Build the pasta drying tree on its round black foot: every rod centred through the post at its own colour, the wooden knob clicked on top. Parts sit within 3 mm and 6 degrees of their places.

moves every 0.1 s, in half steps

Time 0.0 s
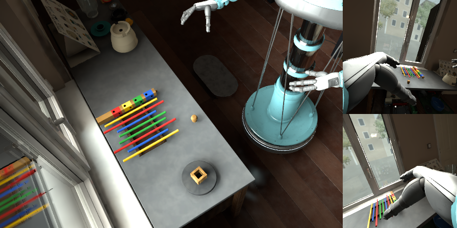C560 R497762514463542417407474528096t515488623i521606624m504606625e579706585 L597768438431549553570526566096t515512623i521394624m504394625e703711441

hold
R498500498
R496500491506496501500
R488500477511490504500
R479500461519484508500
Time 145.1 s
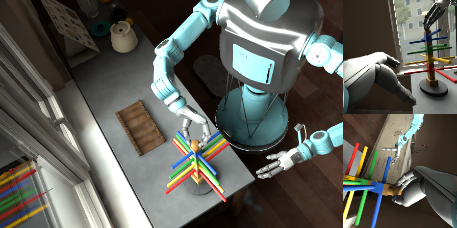C560 R492753367492571430599500489023t512528624i524565625m506565625e470746465 L556800362424565506548549572096t515512623i521394624m504394625e668760401

hold
hold
hold
R500500500t501518495i499490497m500492497
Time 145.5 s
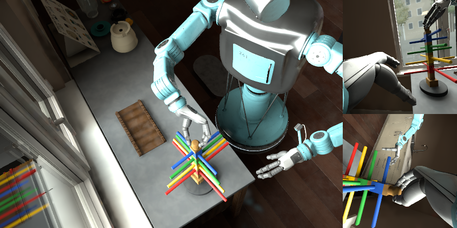C560 R492753367492571430599500489023t511527624i524565625m506565625e470746465 L556800362424565506548549572096t515512623i521394624m504394625e668760401

Rt500503500i500498500m500499500
Rt500499500i500501500m500501500
Rt501499500i499502500m500502500
Rt501499500i499502500m500502500
Rt500498500i499502500m500503500
Rt501493499i500507499m500507500
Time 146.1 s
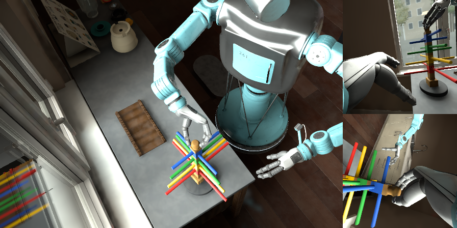C560 R492752367492571430599500489030t512524625i524569626m507569625e470746465 L556800362424565506548549572096t515512623i521394624m504394625e668760401

Rt502489499i500512499m500512500
Rt503491500i500510500m500509500
Ri500505500m500505500
hold
Rt501500500
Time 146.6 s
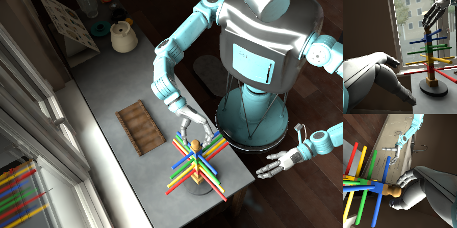C560 R492753367492571430599500489050t515514624i524579625m507579625e470746465 L556800362424565506548549572096t515512623i521394624m504394625e668760401

hold
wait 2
R503484517t500496500i500504500m500505500
R505464536t500490500i500510500m500510500
R506446552m500509500
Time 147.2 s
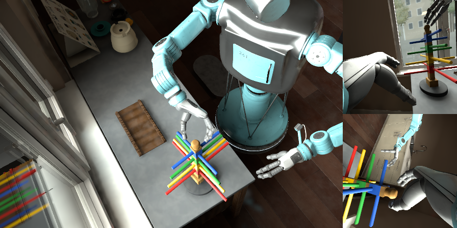C560 R492748372492571430599500489063t515508624i524586625m507586625e467746467 L556800362424565506548549572096t515512623i521394624m504394625e668760401

R506438560
R505430564e469470532
R505426562
R507426555
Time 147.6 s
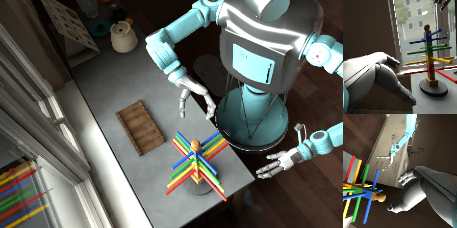C560 R493732386492570429599500489070t515504624i524589625m507589625e461740473 L556800362424565506548549572096t515512623i521394624m504394625e668760401

R507432546
R504450531
R502470519
R500486508
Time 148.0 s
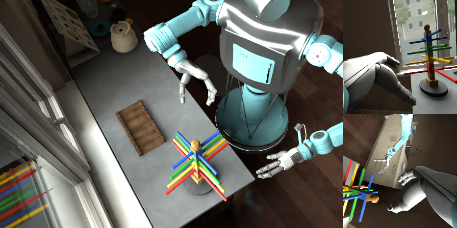C560 R494723392492571430599500489070t515504624i524589625m507589625e460735475 L556800362424565506548549572096t515512623i521394624m504394625e668760401

hold
hold
hold
hold
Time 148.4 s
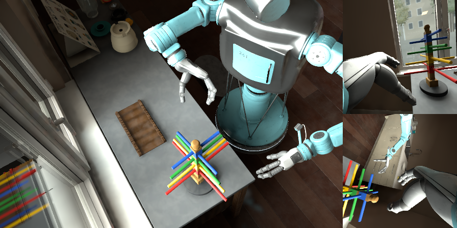C560 R494723392492571430599500489070t515504624i524589625m507589625e460734475 L556800362424565506548549572096t515512623i521394624m504394625e668760401

hold
hold
hold
hold
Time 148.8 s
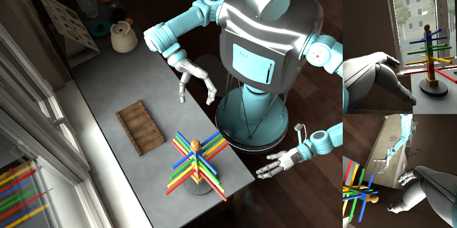C560 R494723392492571430599500489070t515504624i524589625m507589625e460734475 L556800362424565506548549572096t515512623i521394624m504394625e668760401

done
